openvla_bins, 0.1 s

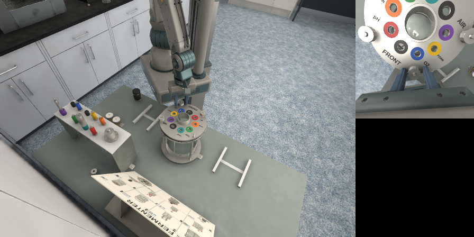R 15 -74 846, -3 64 77, -96 19 -19, 37. Base. Camera 840, 3 -64 -77

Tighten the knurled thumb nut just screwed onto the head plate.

128 128 128 129 101 95 86 128 128 128
